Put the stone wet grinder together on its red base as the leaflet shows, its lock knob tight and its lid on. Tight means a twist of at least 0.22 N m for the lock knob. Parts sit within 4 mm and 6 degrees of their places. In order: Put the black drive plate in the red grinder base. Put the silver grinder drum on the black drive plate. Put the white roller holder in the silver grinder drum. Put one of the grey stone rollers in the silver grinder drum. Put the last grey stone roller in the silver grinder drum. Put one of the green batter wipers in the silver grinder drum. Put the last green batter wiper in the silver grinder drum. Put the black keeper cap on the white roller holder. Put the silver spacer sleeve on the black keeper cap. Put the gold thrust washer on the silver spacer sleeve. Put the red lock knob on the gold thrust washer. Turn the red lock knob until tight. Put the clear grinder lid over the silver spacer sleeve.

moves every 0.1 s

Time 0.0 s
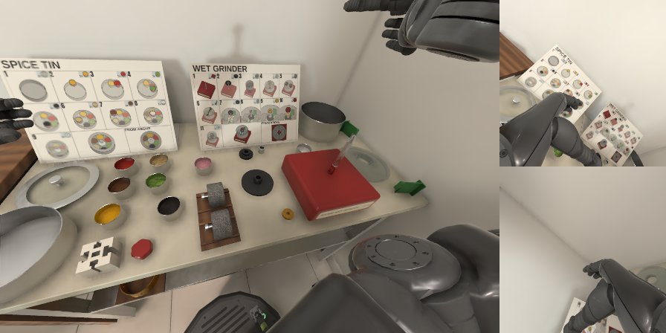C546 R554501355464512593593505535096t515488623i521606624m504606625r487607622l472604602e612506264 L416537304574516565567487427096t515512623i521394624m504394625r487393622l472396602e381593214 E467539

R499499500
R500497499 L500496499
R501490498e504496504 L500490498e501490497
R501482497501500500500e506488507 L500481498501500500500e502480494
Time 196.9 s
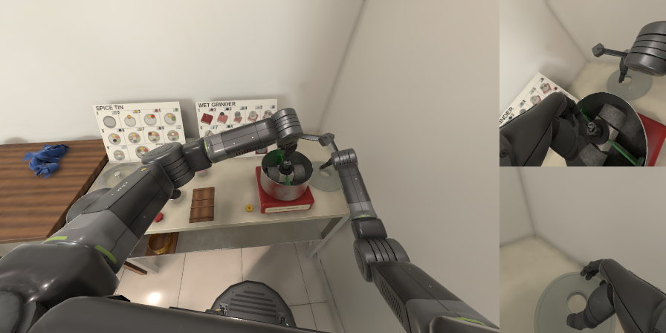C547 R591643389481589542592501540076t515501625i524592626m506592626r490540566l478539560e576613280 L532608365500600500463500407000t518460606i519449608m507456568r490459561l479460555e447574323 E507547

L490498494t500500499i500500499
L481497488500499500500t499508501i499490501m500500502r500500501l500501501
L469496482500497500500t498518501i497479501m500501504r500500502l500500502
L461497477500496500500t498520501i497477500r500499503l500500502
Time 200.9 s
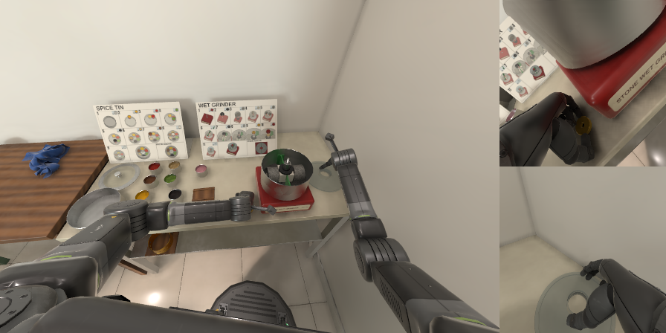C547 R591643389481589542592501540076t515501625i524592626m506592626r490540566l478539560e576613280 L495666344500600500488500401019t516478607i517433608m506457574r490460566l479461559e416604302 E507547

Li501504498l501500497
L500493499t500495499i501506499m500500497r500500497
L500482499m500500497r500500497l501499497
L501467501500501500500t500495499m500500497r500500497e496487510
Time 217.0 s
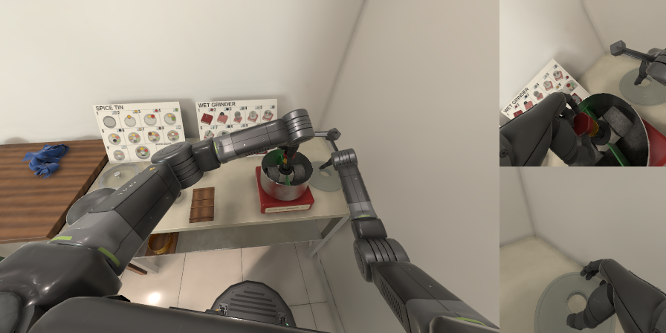C547 R591643389481589542592501540076t515501625i524592626m506592626r490540566l478539560e575613280 L532607365500600500489500401024t517480607i517427608m506455563r490457556l478458551e453573322 E507547

L498504498
L498504498
L498504499
L498505499
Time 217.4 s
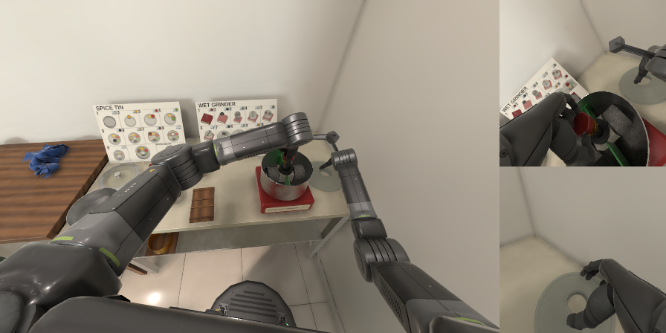C547 R591643389481589542592501540076t515501625i524592626m506592626r490540566l478539560e575613280 L532609365500600500489500401024t517480607i517427608m506455563r490457556l478458551e452575322 E507547

L498505499
L499505499
hold
hold
L499499499t499495499i500506499
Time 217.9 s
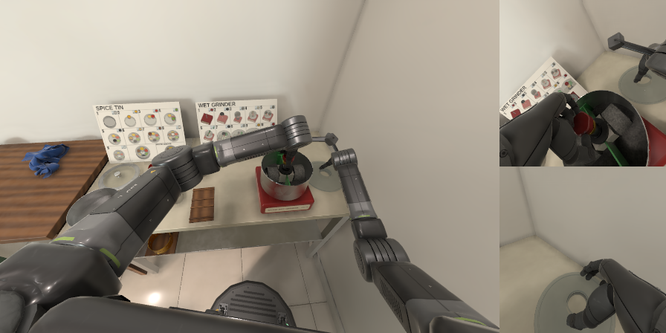C547 R591643389481589542592501540076t515501625i524592626m506592626r490540566l478539560e575613280 L532610365500600500489500401024t516480606i517427608m506455563r490457556l478458551e452576322 E507547

hold
Lm500500499
L498499499
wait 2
L498499499500501500500t500494498i501507498
L498499499500503500500t500493498i501508498
L498499499500507500500t500492498i501509497
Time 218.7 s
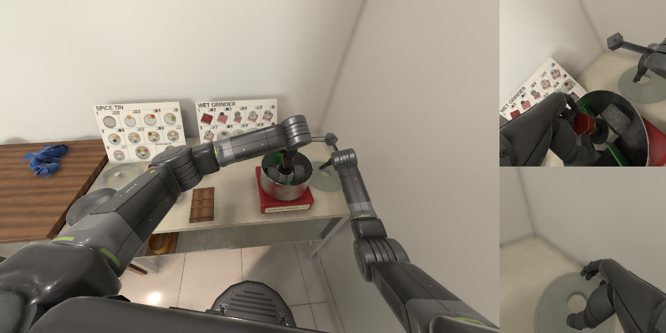C547 R591643389481589542592501540076t515501625i524592626m506592626r490540566l478539560e575613280 L532610365500600500488500401023t516480606i516427608m506455563r490457556l478458551e452575322 E507547

L499499499500514499500t499493498i501508497
L499500500500526499500t500496499i501505499
L499500500500537500500t500495499i501506499
L499500500500546500500i501507498
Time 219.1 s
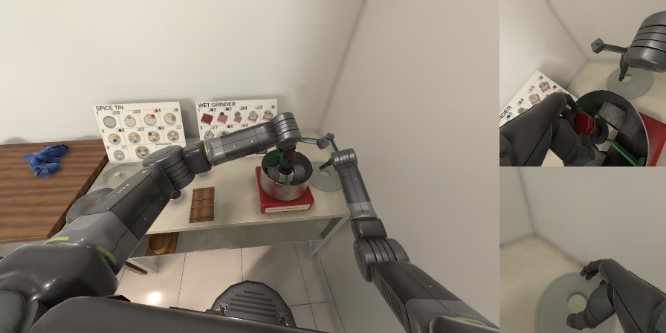C547 R591643389481589542592501540076t515501625i524592626m506592626r490540566l478539560e575613280 L532610365500600500457500410023t517480606i517427608m506455563r490457556l478458551e445576322 E507547

L499500500500551500500t499493498i501508497
L500500499500551499500i502509497e485487504
L500500499500548499500t500492498i502510497e493477506
L499499499500547499500
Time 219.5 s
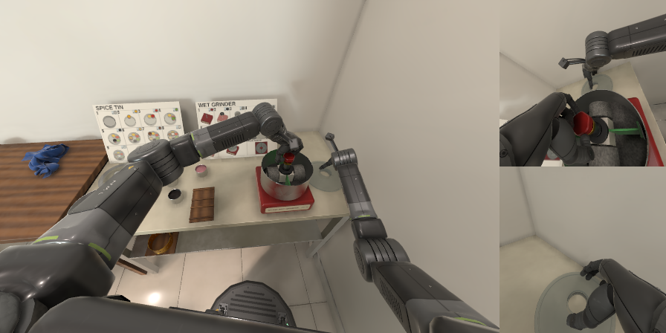C547 R591643389481589542592501540076t515501625i524592626m506592626r490540566l478539560e576613280 L532610365500600500410500456023t516479606i517427607m506455563r490457556l478458551e440571324 E507547

L499499499500547499500
L500499498500545499500
L500499498500539499500
L499499498500529499500
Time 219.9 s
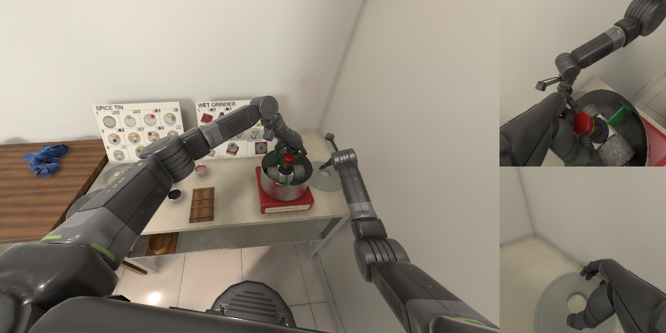C547 R591643389481589542592501540076t515501625i524592626m506592626r490540566l478539560e575613279 L533611365500600500401500514023t516479606i517427607m506455563r490457556l478458551e449569323 E507547

L499499498500516500500
hold
hold
hold
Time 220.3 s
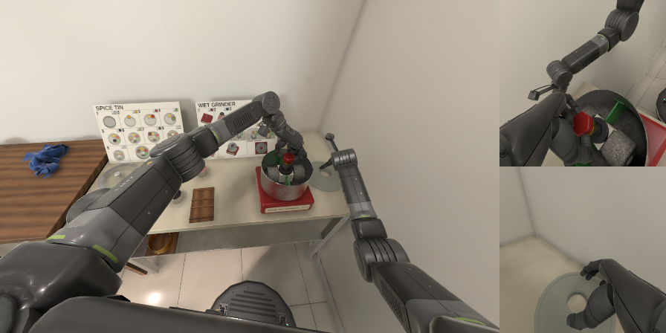C547 R591643388481589542592501540076t515501625i524592626m506592626r490540566l478539560e575613279 L533611365500600500404500528023t516479606i517427607m506455563r490457556l478458551e454568323 E507547

L498499498500499499500t501495499i501506499
L497499497500497499500t500499500i500501500
L497499497500491500500t500501500i500499500
L498499498500483500500t500502500i500499500e480502501
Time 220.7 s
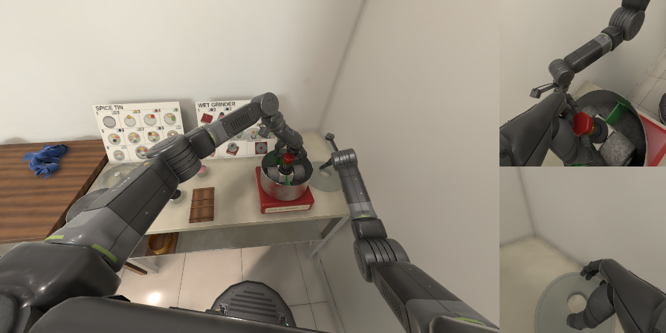C547 R591643388481589542592501540076t515501625i524592626m506592626r490540566l478539560e575613279 L532611365500600499402500520025t515480606i517425608m506455563r490457556l478458551e451569323 E507547

L498499498501470500500t499503500i500499499
L498498499501459500500t500503500i500498500
L498499499500454500500
L499498499500453499500i500498500e483499500
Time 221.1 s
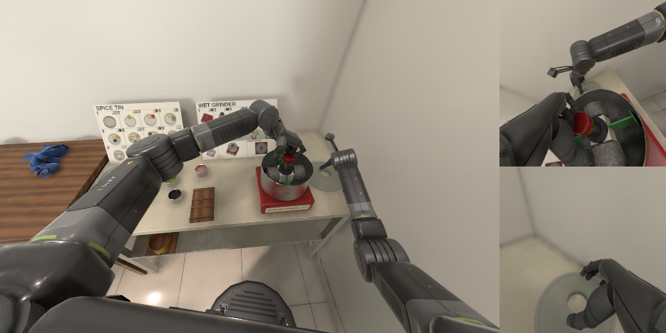C547 R591643389481589542592501540076t515501625i524592626m506592626r490540566l478539560e576613280 L532611365500600500406500467029t515483606i517423608m506455563r490457556l478458551e440569324 E507547

L499498498500453499500
L499498498500452499500m500500501r500500501l500500501
L499499499500450500500m500501505r500501502l501502503
L500499499500446500500t501501500i500501500m500501506r500502506l500501503
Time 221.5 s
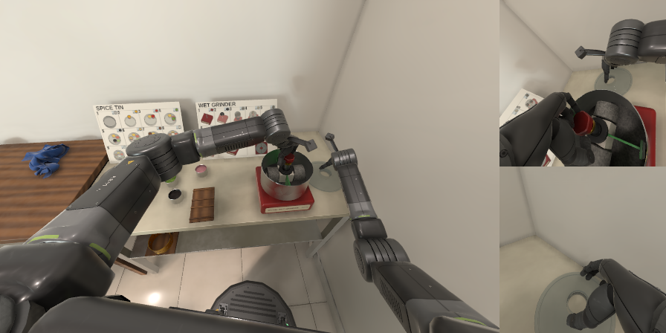C547 R591643389481589542592501540076t515501625i524592626m506592626r490540566l478539560e576613280 L532611365500600500438500421029t515483606i517422608m506456564r490458557l478459552e440569324 E507547

L500499498500441500500m500500506r500501504l501502505
L500499498500437500500m500500506e550498495
L500499498499436501500i499500500m500500505r500500502l500500503e559481494
L500499498500442501500m500500504r500500502l500500502e556471492
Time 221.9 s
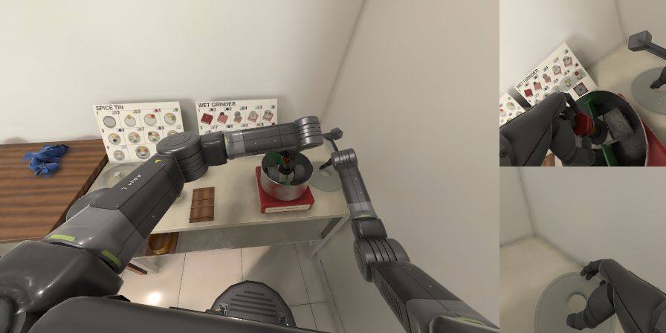C547 R591643389481589542592501540076t515501625i524592626m506592626r490540566l478539560e576613280 L532610365501600500526499404029t516484607i516423607m506456573r490459562l478460557e458566323 E507547

L499498498500452501500e548477489
L498498498500469501500m500500501r500500502
Lr500500502l501500501e517493495
L497499498500496500500
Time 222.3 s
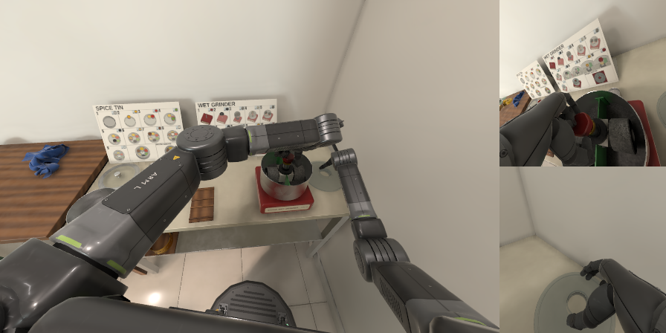C547 R591643389481589542592501540076t515501625i524592626m506592626r490540566l478539560e575613280 L532610365500600500559500419029t516484607i516423608m506456574r490459565l479460559e471560320 E507547

hold
Lr500501501
L500499499500501500500t500497500i500503500r500501501l500501501
L500499499500502500500t501495500i501505500
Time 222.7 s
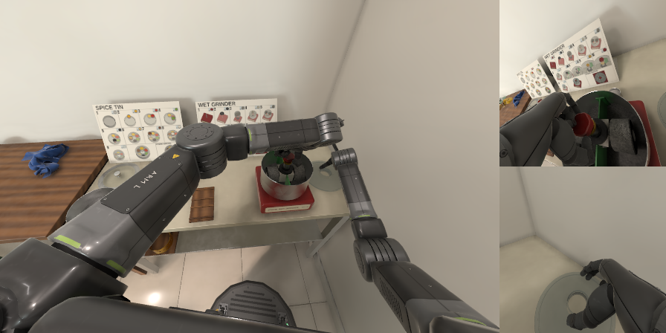C547 R591642389481589542592501540076t515501625i524592626m506592626r490540566l478539560e575613280 L532610365500600500559500419027t516482607i516424608m506456574r490460566l479461560e471559320 E507547

L499499499500503500500
L498499499500509500500t501496500i501505500
L498499500500517500500t500499499i500502499l500500499
L499499500500530500500t499496498i500505498m500500497r500500498l500499498
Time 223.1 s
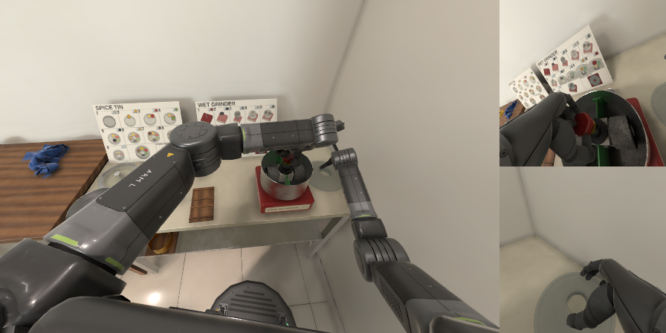C547 R591642389481589542592501540076t515501625i524592626m506592626r490540566l478539560e575613280 L532610365500600500545500411024t517480607i517427608m506456574r490460566l479461559e467559321 E507547

L499499500500541500500t499492498i501508497r500500497l501500497
L498499499500551500500i501508497m500500497l501499497e451499510
L498499499500556500500t500490498i501510497m500500497r500500497
L498499499500559499500m500500497r500500497l501499497e452499505
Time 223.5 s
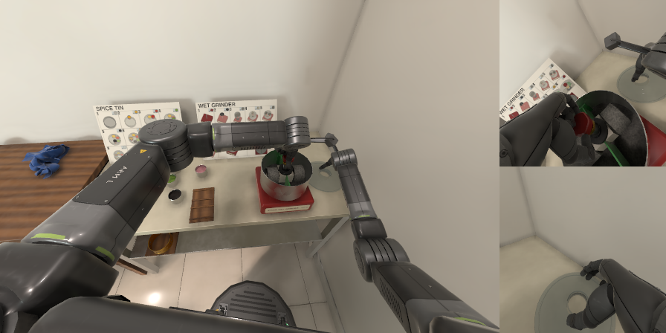C547 R591643389481589542592501540076t515501625i524592626m506592626r490540566l478539560e575613280 L532611365499600500477500403022t517479606i517427607m506456570r490460562l479460556e450560325 E507547

L499499499500558499500m500500497
L499499499500553499500i502510497m500500497r500500497l500500498e472498501
L499499499500547499500m500500497l500500498
L499499499500544499500m500500497r500499497l500500498
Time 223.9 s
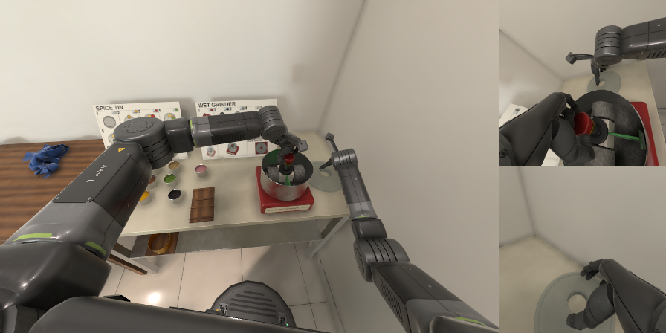C547 R591643389481589542592501540076t515501625i524592626m506592626r490540566l478539560e576613279 L532611365500600500420500440022t517479607i517427608m506456566r490460559l479460553e438559325 E507547

L499499499500543499500
L499499499500543500500m500499498r500499498l500499498
L499499499499544500500
L499499499499546500500
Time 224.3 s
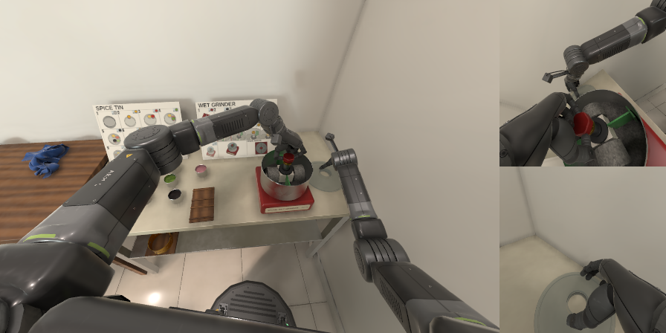C547 R591643389481589542592501540076t515501625i524592626m506592626r490540566l478539560e576613279 L532611365500600500400500496022t517479607i517427608m506455564r490459557l478459551e441564325 E507547

L499499499499546500500m500500499r499499499l500499499
L499499498500542500500e549491494
L499499498500534500500e548482492
L498499498500520499500
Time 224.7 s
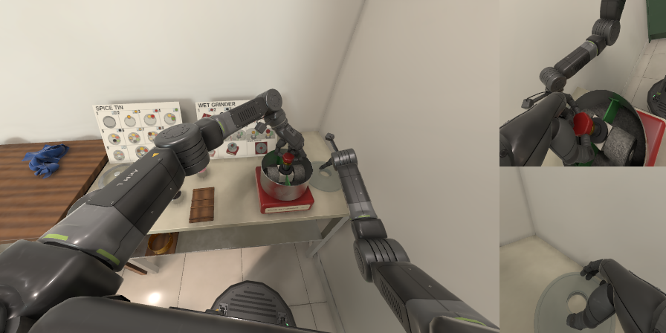C547 R591643389481589542592501540076t515501625i524592626m506592626r490540566l478539560e575613279 L533611365500600500411500546022t516479607i517427608m506455563r490458556l478458551e459561323 E507547

hold
L498499498501502500500
hold
Lt501492498r500499500
L498499499500499500500t501496499i501505499
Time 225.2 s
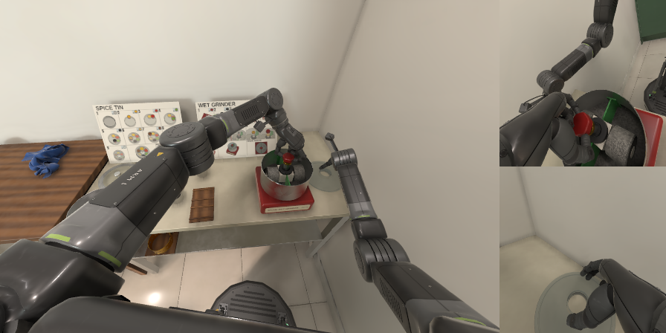C547 R591643389481589542592501540076t515501625i524592626m506592626r490540566l478539560e575613279 L533611365500600500413500549022t516479607i517427608m506455563r490458556l478458551e462560323 E507547

L498499499500498500500t500501500i500500501r500501500
L498499499500494500500i500499500r500501500
L498499499500488500500t499502500i499498500
L498499499500477500500t499502500i500498499
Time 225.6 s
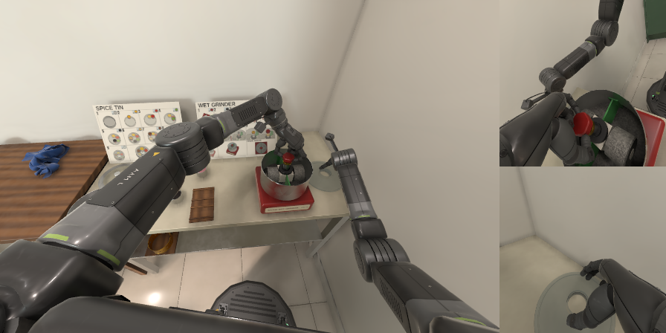C547 R591643389481589542592501540076t515501625i524592626m506592626r490540566l478539560e575613280 L532611365500600500409500542025t516480607i517425608m506455563r490459556l478458550e458561324 E507547

L498499499500464500500t498503500i499497499
L497499498500457500500t500502500e453491505
L498498498500457499500i500498500
L499498498500459499500t501501500m500501502r500500502l500501501
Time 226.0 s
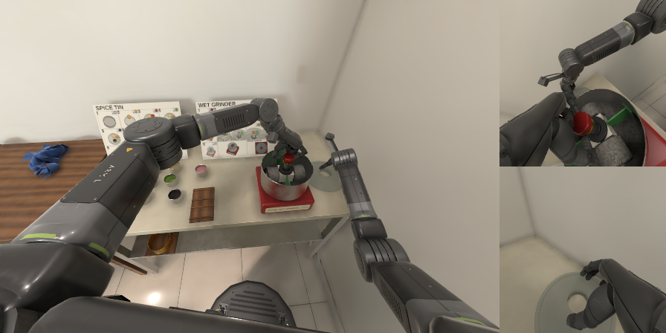C547 R591643389481589542592501540076t515501625i524592626m506592626r490540566l478539560e576613279 L532611365499600500400499491029t515483607i516422607m506455563r490459556l478458550e442558326 E507547

L500498498500460499500i500500501
L500499498500461499500i500501500m500500503e494483500
L499499498500461499500m500500505r500501504l501502503e499499500
L499499498500457500500m500500506r500501504l501501505e508516500
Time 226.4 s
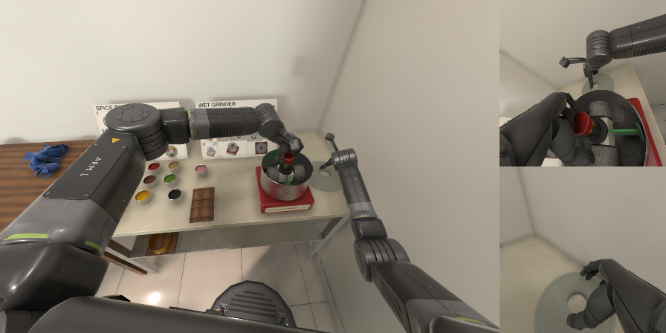C547 R591643389481589542592501540076t515501625i524592626m506592626r490540566l478539560e576613280 L532611365500600500419500442029t516484607i516423608m506456566r490459559l478460552e438552326 E507547

L499498499500450500500m500500506l501501504
L499498499500444500500m500501504r500500502
L499499499500441500500m500500503r500500502l500500502
L500499499500440500500m500500502r500500502
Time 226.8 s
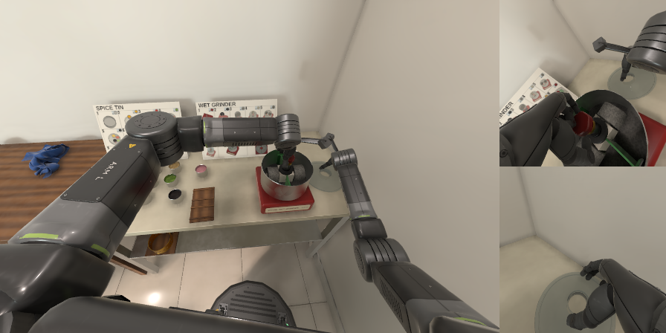C547 R591643389481589542592500540076t515501625i524592626m506592626r490540566l478539560e576613280 L532611365501600499478500402029t516484607i516423607m506457573r490460562l479461556e448556326 E507547

L500498499500440501500r500500502l500500502
L499499498500445501500m500500501r500500502l500500502e554503487
L499499497500455501500r500500502
L498499497500470501500l501500501
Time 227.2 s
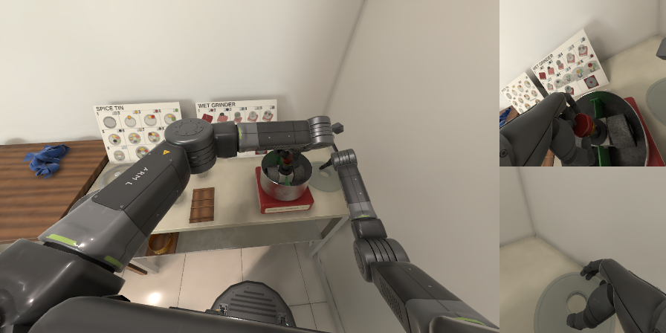C547 R591644389481589542592501540076t515501625i524592626m506592626r490540566l478539560e575613280 L532611365501600500549500413029t516484607i516423607m506456574r490460565l478461559e467558321 E507547

L498499497500486501500
hold
hold
hold
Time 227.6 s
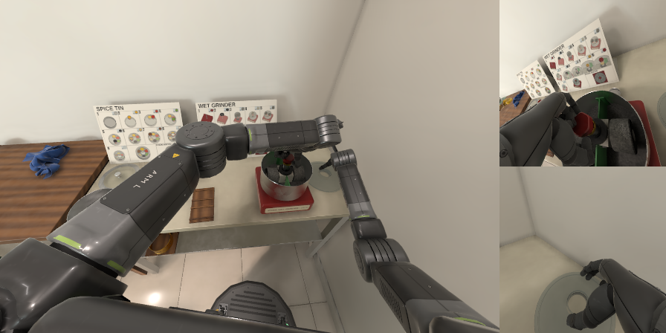C547 R591644389481589542592501540076t515501625i524592626m506592626r490540566l478539560e575613280 L532611365500600501559500419029t516484607i516423607m506457574r490460566l479461559e471558320 E507547

hold
hold
L500499499
hold
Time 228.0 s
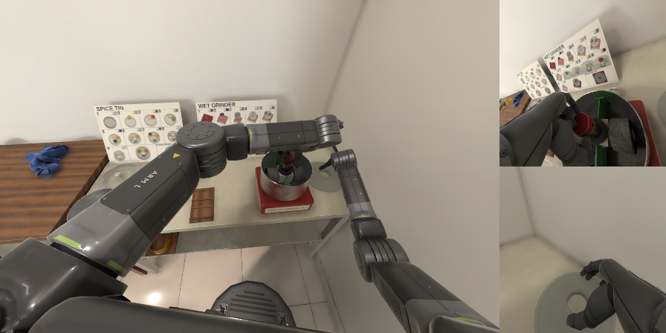C547 R591644389481589542592501540076t515501625i524592626m506592626r490540566l478539560e575613280 L532611365500600500559500419029t516484607i516423607m506457574r490460566l479461559e471558320 E507547

hold
hold
Lt501495499i500505500
L499499499500502500500
L499499499500508500500t501495500i500505500
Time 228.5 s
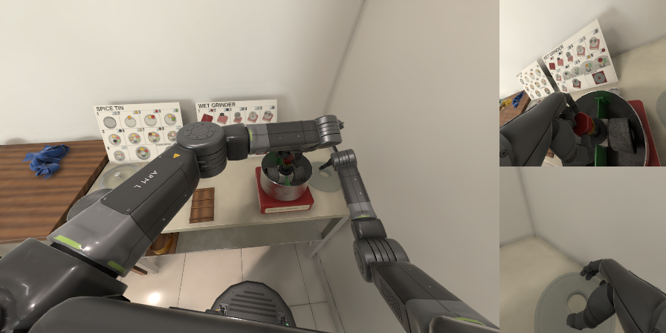C547 R591644389481589542592501540076t515501625i524592626m506592626r490540566l478539560e575613280 L532611365500600500557500418024t516480606i516426608m506457574r490460566l479461559e471558320 E507547

L498499499500516500500t500501500i500501500
L498499500500528500500t500498500i501504499m500500499r500500499e473494510
L498499500500540500500t500495498i501507497m500500497r500500497l500500497
L498499500500550500500t500491498i501509497
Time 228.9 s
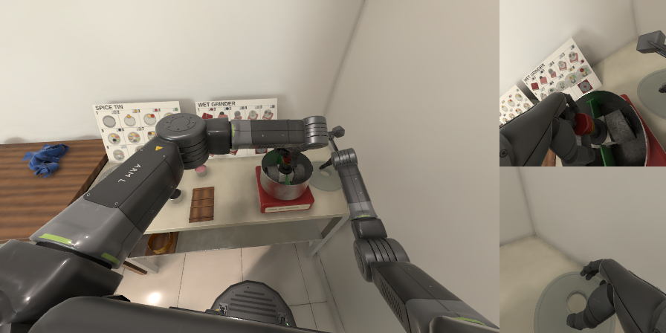C547 R591642389481589542592501540076t515501625i524592626m506592626r490540566l478539560e575613280 L532610365500600500518500402023t517480606i517427607m506456572r490460564l479461558e461555323 E507547

L499498499499556499500i501508497m500500497r500500497
L499498499500559499500t500491498i501509497m500500497r500500497l501499498e451501505
L499498499500558499500t500490497i501510497m500500497l501499498
L499498499500552499500m500500497r500500497l501499498e472496501
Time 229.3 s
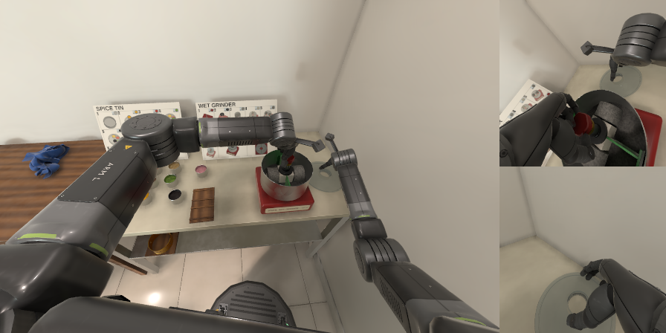C547 R591643389481589542592500540076t515501625i524592626m506592626r490540566l478539560e576613279 L532612365499600500443499418022t517479606i517427607m506456569r490460561l479460555e443557325 E507547

L499499499500546499500t500491497i502510497m500500497l500500498e484487501
L499498500500542499500m500500497r500499497l500500498e491490500
L499498500500540499500
L500498500500539499500m500500497r500499498l500499498
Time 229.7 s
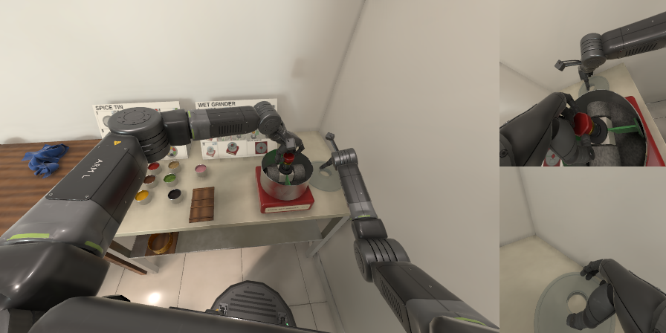C547 R591642389481589542592501540076t515501625i524592626m506592626r490540566l478539560e575613280 L532611365499600500408499462022t516479606i517427607m506456565r490459558l479460553e438554326 E507547

L500498499500540499500
L499498499500543499500
L499498499500546500500m500499499r499499499l500499499
L500498499501544500500
